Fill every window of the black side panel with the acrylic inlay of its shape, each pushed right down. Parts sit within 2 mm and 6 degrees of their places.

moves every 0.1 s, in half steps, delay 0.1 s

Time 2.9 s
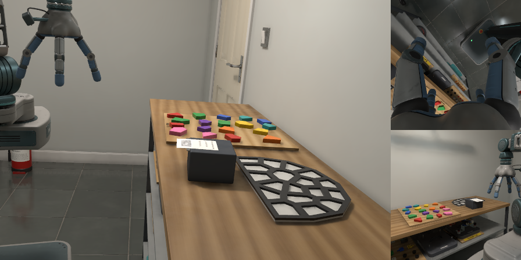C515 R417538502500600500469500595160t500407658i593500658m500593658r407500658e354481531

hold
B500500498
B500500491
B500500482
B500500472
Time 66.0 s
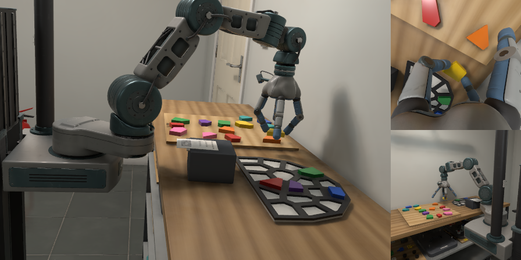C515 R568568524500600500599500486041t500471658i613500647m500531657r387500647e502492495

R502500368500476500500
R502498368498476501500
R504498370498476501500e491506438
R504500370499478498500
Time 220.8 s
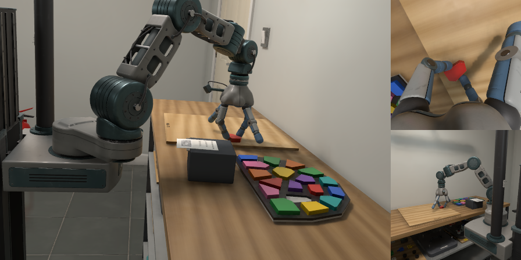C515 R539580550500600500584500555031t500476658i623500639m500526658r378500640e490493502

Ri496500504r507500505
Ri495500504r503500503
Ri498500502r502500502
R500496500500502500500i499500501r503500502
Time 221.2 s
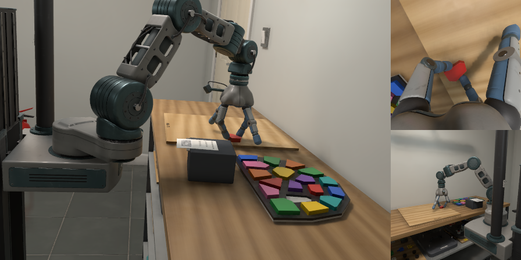C515 R539580550500600500584500555031t500476657i618500643m500526658r383500644e490493502

R500476500i499500501r501500500
R501452494500504500500i500500499
R508434470500516500500r502500501e489492474
R516430442500530500500
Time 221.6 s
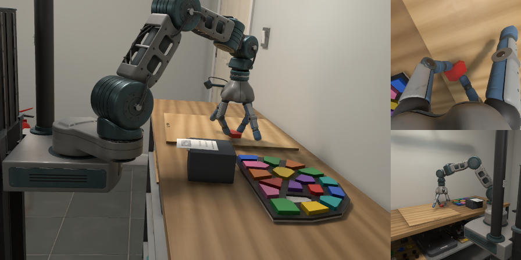C515 R539573549500600500585500552031t500476657i617500644m500526658r385500645e488491499

R524444409500544500500
R531464388500554500500
R533484376500562500500
R533494374500566500500
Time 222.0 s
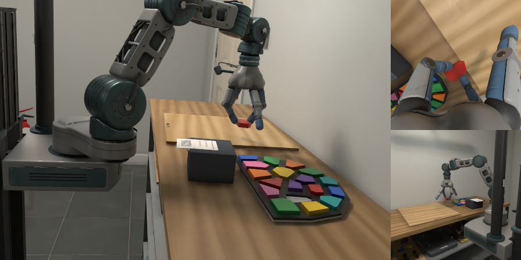C515 R544563532500600500597500525031t500476657i618500644m500526658r387500646e485489490

R532500379500568500500
R532502382498570501500
R530500383498570501500
R531500385500570500500
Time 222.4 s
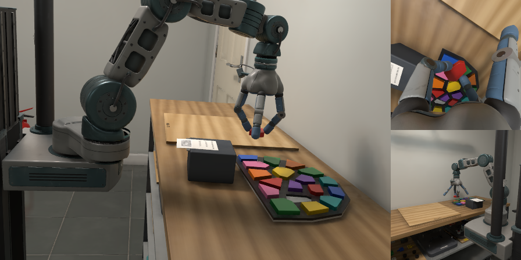C515 R552563502500600500595500468031t500476657i618500644m500526658r387500647e484488477

R531500385500570500500e511514460
R532500382500570500500e516516460
R532500379499568498500e520516459
R533502376499566498500
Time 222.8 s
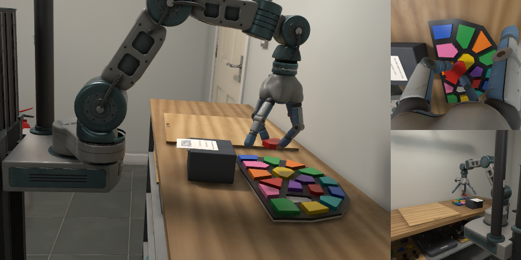C515 R558563476500600501565501424031t500476657i618500644m500526658r387500647e488491468

R532516382500558500500
R529530396500548500500
R522544421497538500500
R515550445497528500500t500502500m500495498
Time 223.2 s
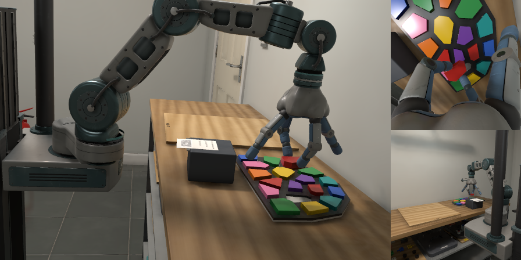C515 R565567452499600501529501404031t500476657i618500644m500526658r387500647e494496460

R509548471499516498500
R505542489499506498500
R499524498499502498500
hold
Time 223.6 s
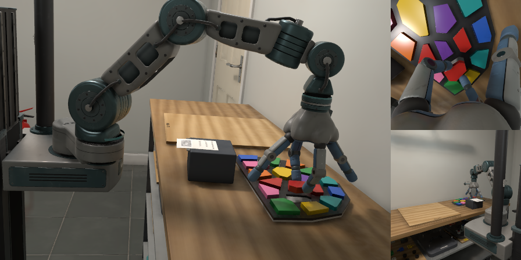C515 R566576446500600500518500402031t500476658i618500644m500526657r387500647e497498458

hold
hold
hold
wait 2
R501506502
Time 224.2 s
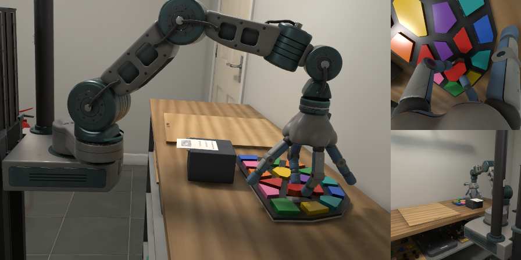C515 R566577446500600500518500402031t500476658i618500644m500526657r387500647e496498458

R501512502
R501512502
R500510500
R500510500
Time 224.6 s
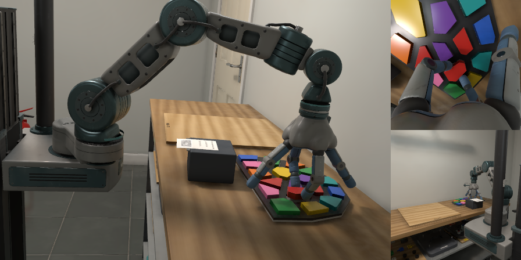C515 R567580446500600500518500402031t500476658i618500644m500526657r387500647e497498458

R500508500
R500504500
hold
hold
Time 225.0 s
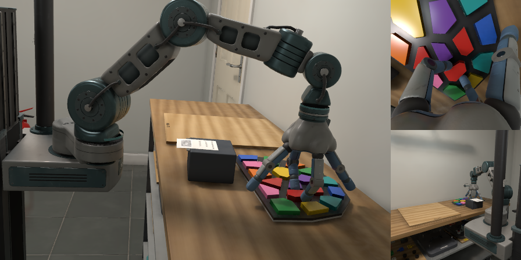C515 R567581446500600500518500402031t500476658i618500644m500526657r387500647e497499458

Rt500501499m500498499
R500500500t500501500m500501500
Rt500498500m500502500
Rt500497500m500503500
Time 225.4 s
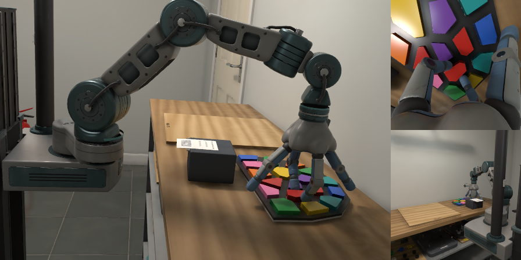C515 R567581446500600500518500402033t500475658i618500644m500527658r387500647e497499458

Rt500496500m500502500r499500500
Rt500497500i502500498m500500499r496500498
R500494500t500497500m500499500
R500486500
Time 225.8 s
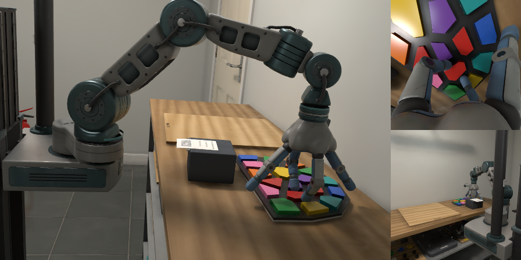C515 R567581446500600500518500402036t500473657i618500643m500528657r384500645e497499458

R498482511t500497500
R495486528
R495494535t500497501
R499502533t500494503
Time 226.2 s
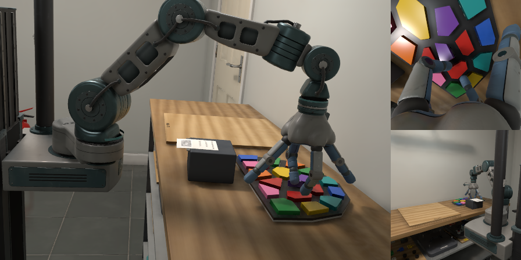C515 R566577449501600500517500402030t500478654i619500642m500527657r383500644e496497460

R500512524t500489504m500501500
R500522517t500485506
R499522516t500481507
R500516517t500477508
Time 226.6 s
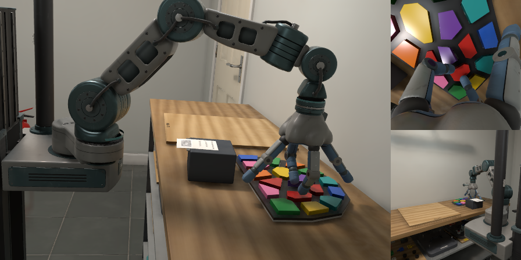C515 R565579450501600500516500401025t500484652i619500642m500528657r383500644e496497460

R501510519t500474509
Rt500472509
Rt500471508
Rt500470507
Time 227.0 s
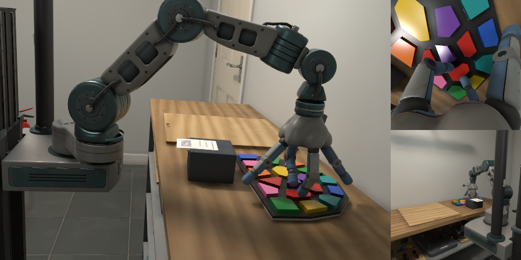C515 R566580451501600500517500401034t500475657i619500642m500528657r383500644e496497460

Rt500475505
R500504507
Rt500486503e500506500
Rt500490502m500502501
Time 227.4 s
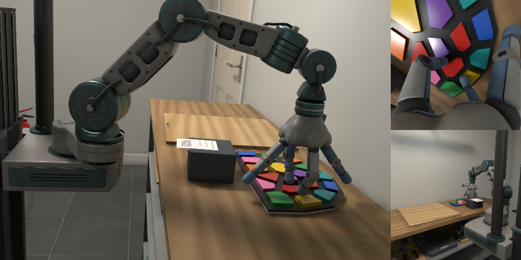C515 R566580452500600500518500402045t500462660i619500642m500526657r383500644e496497461

R499506506t500493501
Rt500495501m500502501
Rt500497501
Rt500499500m500503501
